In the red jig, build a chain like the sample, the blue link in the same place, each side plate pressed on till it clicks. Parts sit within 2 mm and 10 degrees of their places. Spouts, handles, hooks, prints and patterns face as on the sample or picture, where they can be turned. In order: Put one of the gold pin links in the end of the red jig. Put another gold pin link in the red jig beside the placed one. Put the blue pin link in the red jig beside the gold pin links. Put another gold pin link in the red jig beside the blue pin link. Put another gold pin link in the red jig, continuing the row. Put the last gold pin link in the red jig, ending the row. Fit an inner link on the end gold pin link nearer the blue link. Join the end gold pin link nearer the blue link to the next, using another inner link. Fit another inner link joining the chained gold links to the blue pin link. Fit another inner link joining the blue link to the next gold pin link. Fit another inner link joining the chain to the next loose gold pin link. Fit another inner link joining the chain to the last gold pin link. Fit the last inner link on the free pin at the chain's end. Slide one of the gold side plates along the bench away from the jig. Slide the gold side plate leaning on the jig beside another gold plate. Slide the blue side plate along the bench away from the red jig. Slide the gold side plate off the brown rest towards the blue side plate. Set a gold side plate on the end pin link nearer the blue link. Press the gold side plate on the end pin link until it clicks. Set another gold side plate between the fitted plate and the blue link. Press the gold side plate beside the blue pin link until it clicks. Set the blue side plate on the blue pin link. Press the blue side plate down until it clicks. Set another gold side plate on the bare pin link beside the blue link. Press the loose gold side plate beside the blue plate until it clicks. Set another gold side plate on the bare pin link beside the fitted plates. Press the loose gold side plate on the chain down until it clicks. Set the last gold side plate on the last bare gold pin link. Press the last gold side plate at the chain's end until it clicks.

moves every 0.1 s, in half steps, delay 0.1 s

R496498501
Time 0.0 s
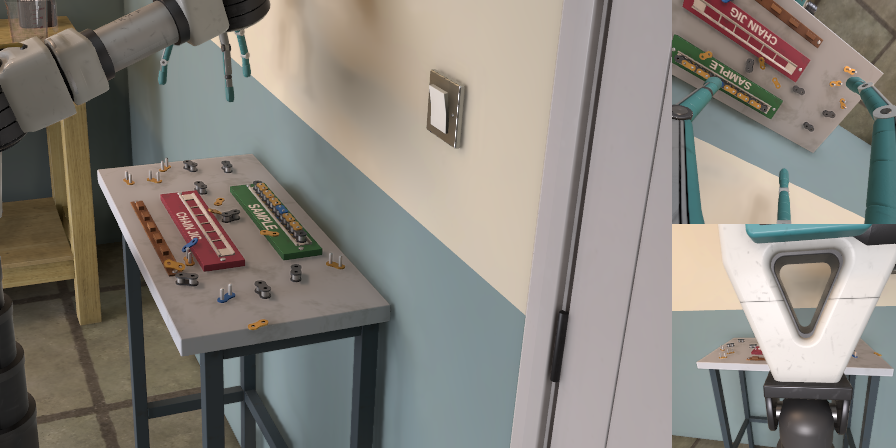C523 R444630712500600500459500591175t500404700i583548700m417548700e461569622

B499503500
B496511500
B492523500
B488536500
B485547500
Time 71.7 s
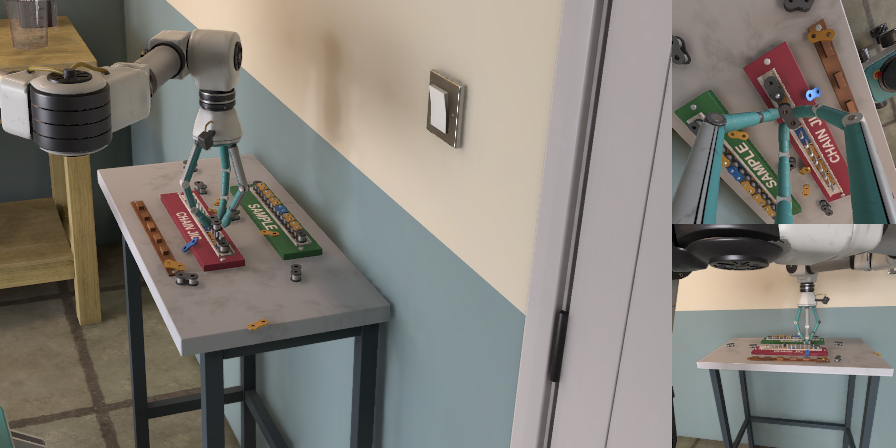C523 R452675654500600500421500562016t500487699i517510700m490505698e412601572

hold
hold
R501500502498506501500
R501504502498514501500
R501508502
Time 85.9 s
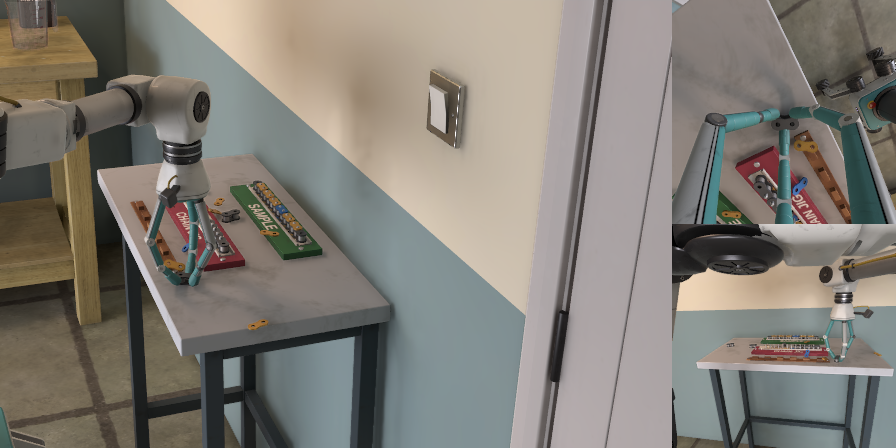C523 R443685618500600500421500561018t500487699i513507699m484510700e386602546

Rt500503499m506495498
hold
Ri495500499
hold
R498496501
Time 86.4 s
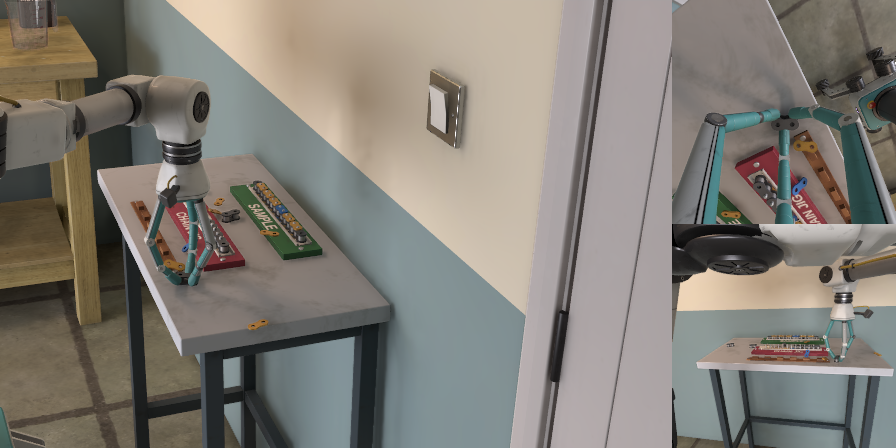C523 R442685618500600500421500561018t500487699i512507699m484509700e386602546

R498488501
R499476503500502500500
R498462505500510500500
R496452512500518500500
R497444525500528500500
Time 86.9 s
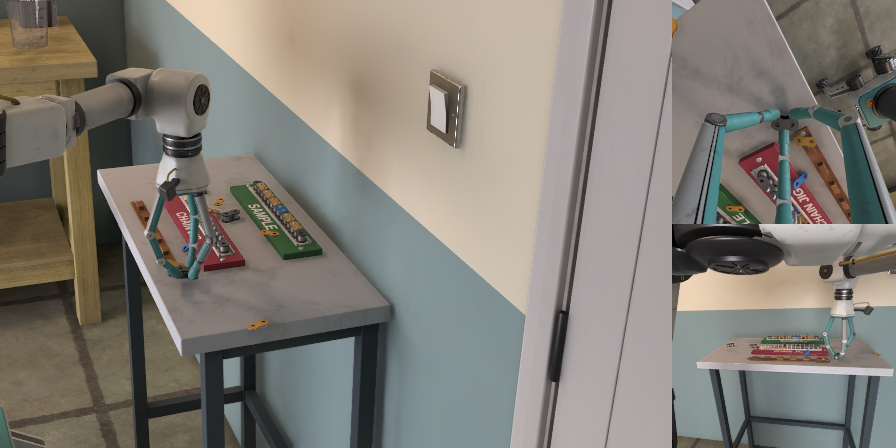C523 R443680618500600500423500564018t500487699i512507699m484509700e386602546

R497440542500534500500
R499444561500540500500
R498452574500544500500
R498464585500544500500i496500499m508496497e557492544
R498474591500546500500e558490548
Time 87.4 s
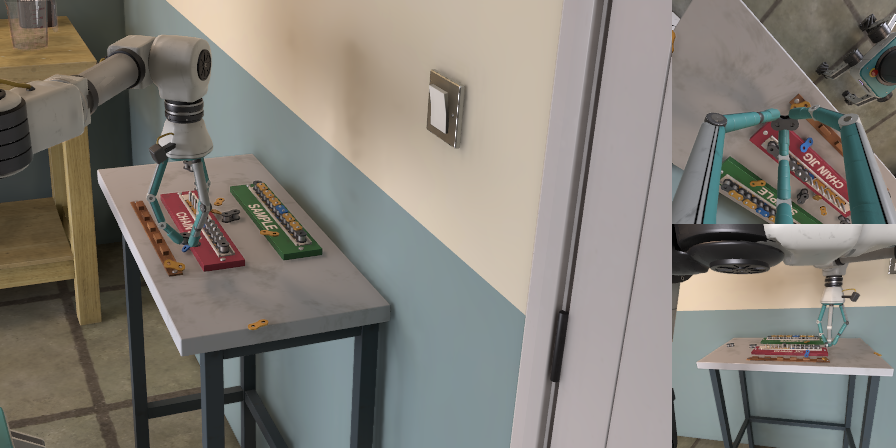C523 R443670630500600500444500583018t500487699i512507699m484509700e394601552

R499484593500546500500
R499490593500546500500
R497496594500544500500
R497498594500544500500
R497500594502546499500
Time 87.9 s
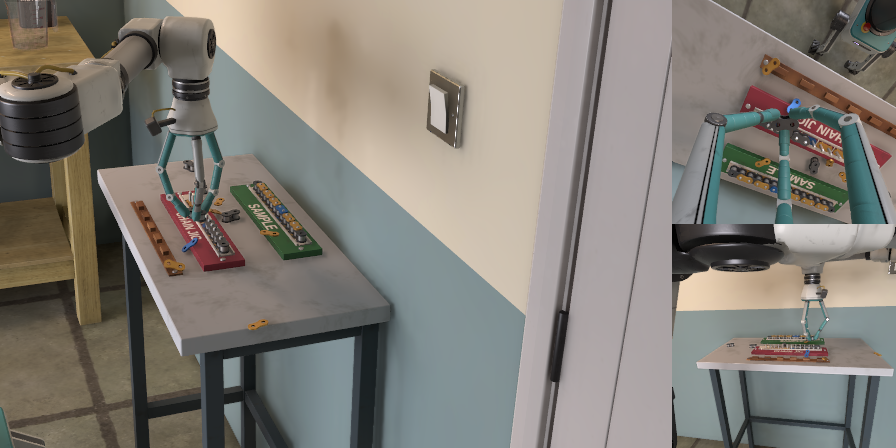C523 R443668650500600500474500597018t500487699i512507699m484510700e407600566

R499504593502546499500e548498565
R497508590502544499500
R499514582500540500500
R497520568500536500500
R497524553502530499500
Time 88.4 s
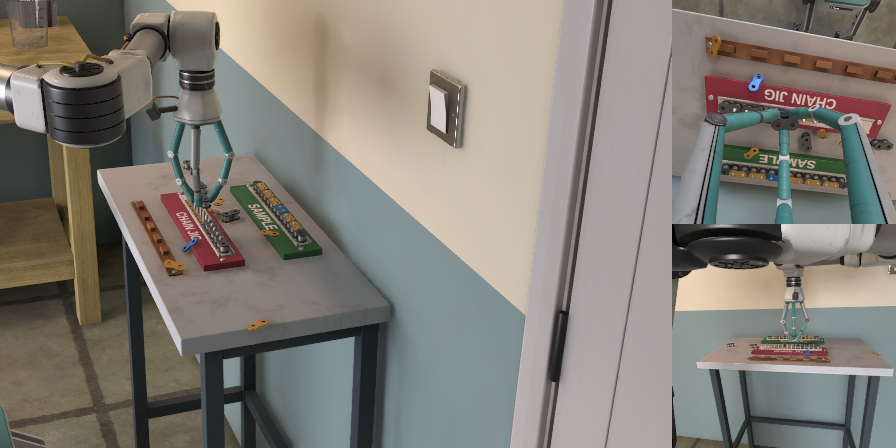C523 R443670667500600500505500600018t500487699i512507699m484510700e417600580

R496524534502520499500
R496522517502512499500
R498516505
hold
hold
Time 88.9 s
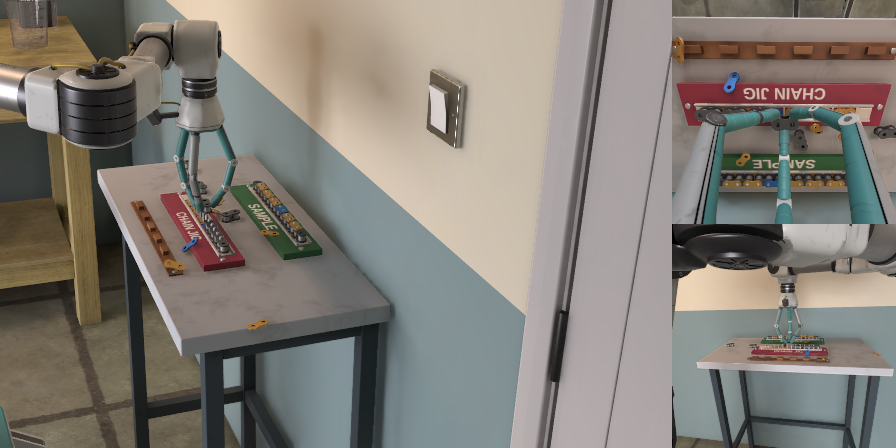C523 R443675672500600500514500599018t500487699i512507699m484510700e419602583

hold
R496498500499502498500
R494498500499504498500
R493500499
R496502500
R497506499
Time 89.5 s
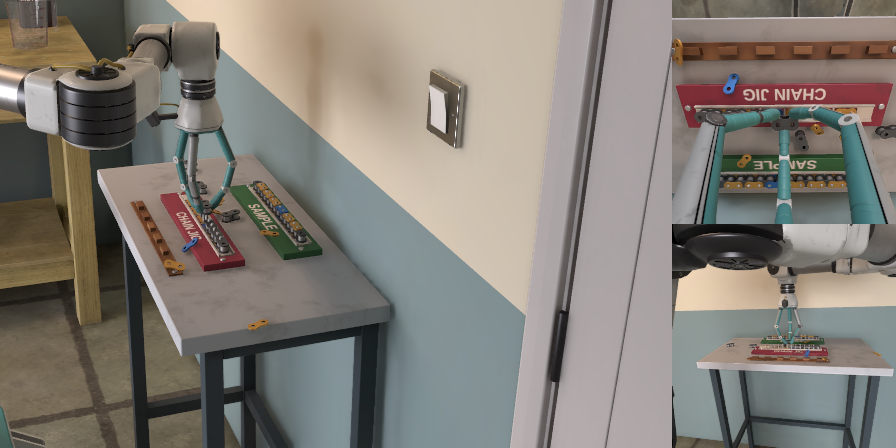C523 R442675671501600500516500599018t500487699i512507699m484510700e419603583

R498510501
R498514501
R496518501
R496520501
R496520501
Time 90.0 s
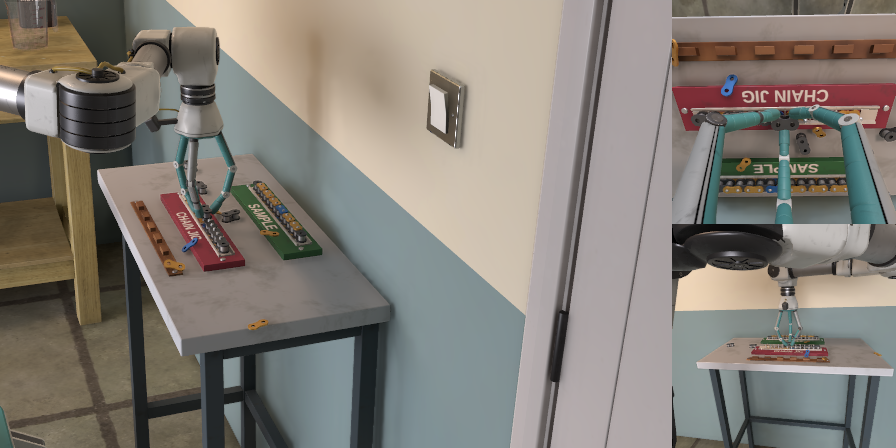C523 R443678671501600500516500599018t500487699i512507699m484510700e419604583

R498514501
R498506501500500500500
hold
hold
hold
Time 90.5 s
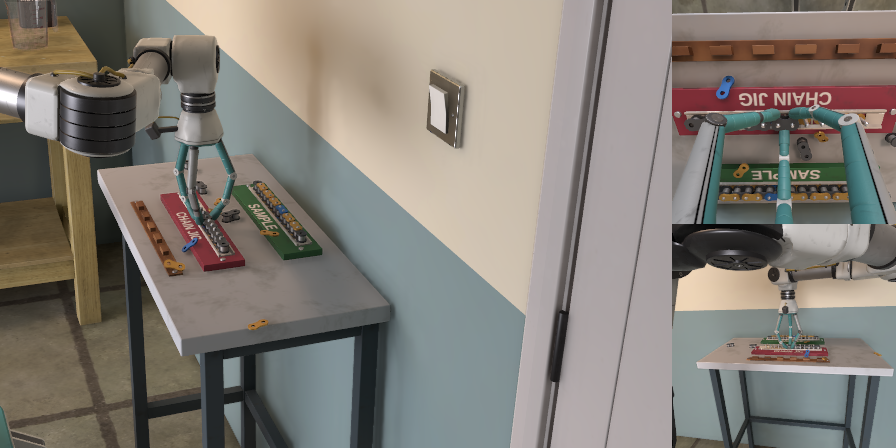C523 R442681671500600500516500599018t500487699i512507699m484510700e419605583

hold
R496500501
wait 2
Rt500501500i498500500m504498499
R498498501t500499500i500500501m500500501
Ri501501500m499500500
Rt500498500i501501500m499501500
Rt500498500i502502499m498501499
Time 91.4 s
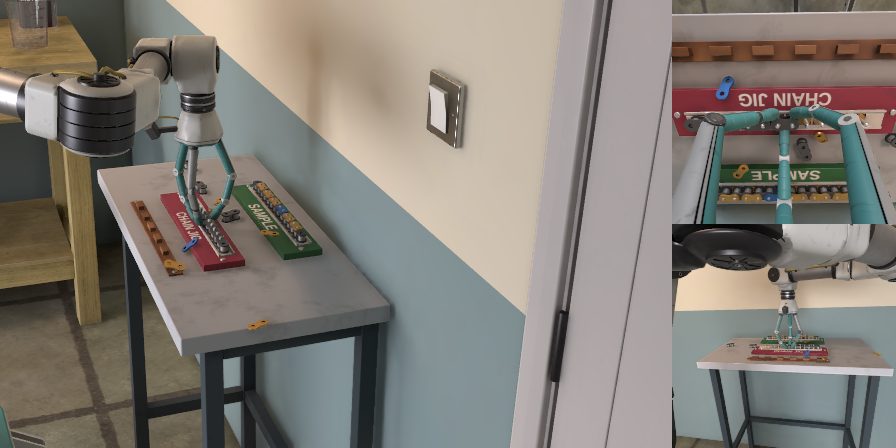C523 R442681671500600500516500599020t500486699i513507700m483510700e419605583

R498496501t500497500i503502500m498501500
R496486501t500490500i507504500m493504500
R499474503t500489500i508504500m493504500
R506460510500506500500m496502500
R520454522498510501500i503502500e514478524
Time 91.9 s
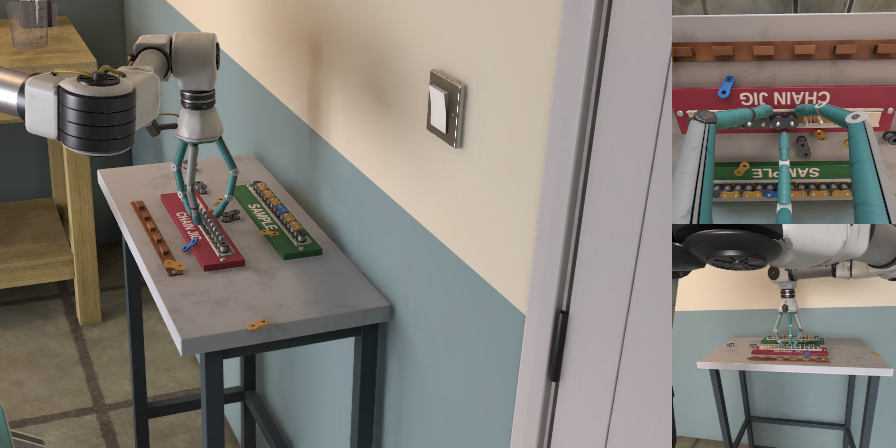C523 R443678672500600500517500599041t500474699i522512699m476515700e419604583

R541464542498518501500m501499500e523480542
R555482557498520501500
R556506559500522500500
R548522550499520498500
R527530530499514498500
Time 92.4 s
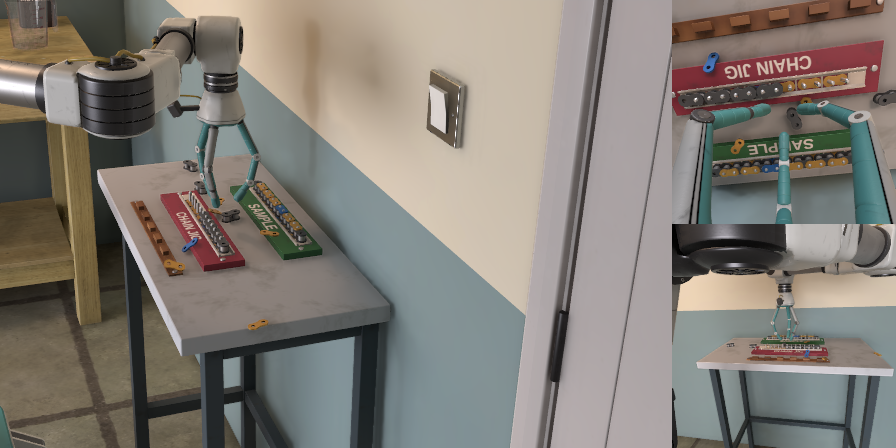C523 R453676681499600499530501595041t500473699i523513699m477514700e424602595

R512530514499510498500
R502520506
hold
hold
hold
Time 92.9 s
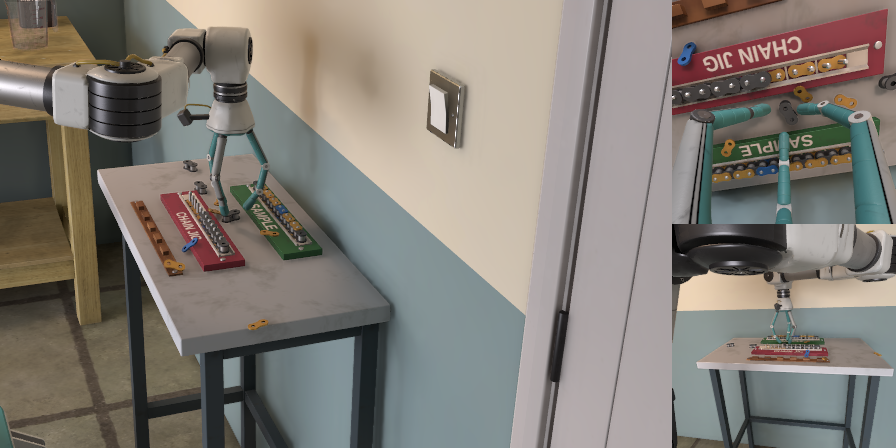C523 R455680683500600499534501594041t500473699i523513699m477514700e425604597

hold
R499504503t500505500i496498500m505497500
R500512504502498499500
R498518505t500505500i496497500m505497500
R497518503t500505500i496497500m505497500
R496514501t500505500i496498500m505497500
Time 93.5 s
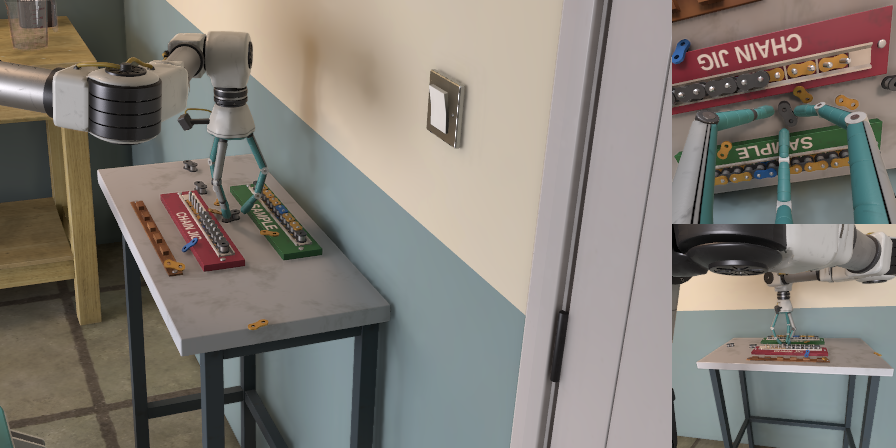C523 R455683684500600500533500594028t500480699i518510699m483510700e425606597

R498510501t500505500i496498500m505497500
R498504501t500505500i496498500m505497500
Rt500505500i500499500m501500500
Rt500502499i496497498m504498498
Rt500502498i493496497m506497497
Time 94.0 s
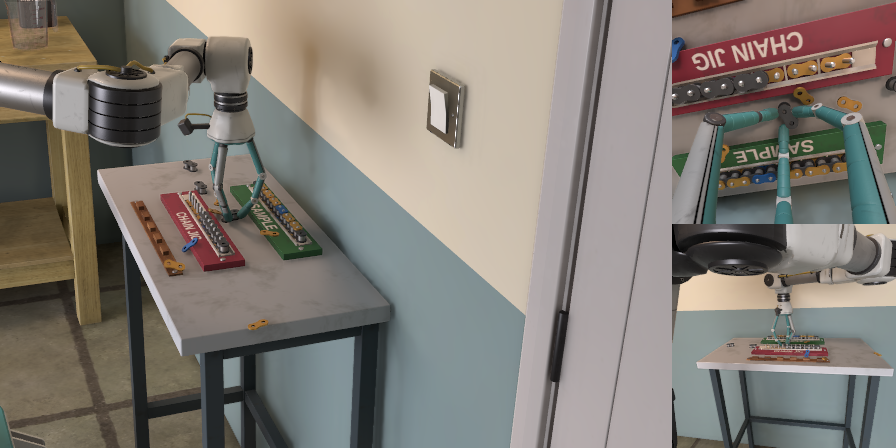C523 R455684684500600500533500594019t500486700i516510700m487507700e425606597

hold
Rm504500499
Ri494497499
hold
hold
